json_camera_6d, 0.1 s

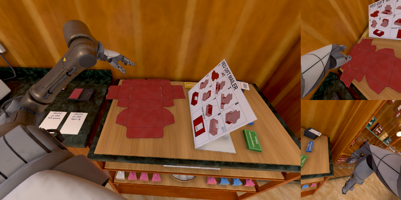R 652 142 279, 13 58 81, 61 -69 40, 104, tips 9 -10 133, 25 112 135, 6 113 135, -11 113 131. L -148 -107 626, 0 71 71, -55 59 -59, 51, tips 26 -86 118, 28 -150 111, 5 -156 119, -16 -142 118. Base. Head 33 45. Camera 658, 0 -71 -71
{"right": {"position": [0.652, 0.142, 0.279], "rotation": [-0.785, -0.438, 0.438, 0.605, -0.691, 0.396], "gripper": 0.104, "thumb": [0.009, -0.010, 0.133], "index": [0.025, 0.112, 0.135], "middle": [0.006, 0.113, 0.135], "ring": [-0.011, 0.113, 0.131]}, "left": {"position": [-0.148, -0.107, 0.626], "rotation": [0.834, 0.388, -0.391, -0.551, 0.589, -0.591], "gripper": 0.051, "thumb": [0.026, -0.086, 0.118], "index": [0.028, -0.150, 0.111], "middle": [0.005, -0.156, 0.119], "ring": [-0.016, -0.142, 0.118]}, "base": [0.000, 0.000, 0.000], "head": [0.584, 0.784]}

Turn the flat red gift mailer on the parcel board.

{"right": {"position": [0.652, 0.142, 0.279], "rotation": [-0.785, -0.437, 0.438, 0.605, -0.690, 0.396], "gripper": 0.104, "thumb": [0.009, -0.010, 0.133], "index": [0.025, 0.112, 0.135], "middle": [0.007, 0.113, 0.135], "ring": [-0.011, 0.113, 0.131]}, "left": {"position": [-0.148, -0.107, 0.626], "rotation": [0.834, 0.389, -0.391, -0.551, 0.589, -0.591], "gripper": 0.039, "thumb": [0.030, -0.102, 0.104], "index": [0.029, -0.154, 0.107], "middle": [0.005, -0.163, 0.112], "ring": [-0.019, -0.153, 0.109]}, "base": [0.000, 0.000, 0.000], "head": [0.584, 0.784]}
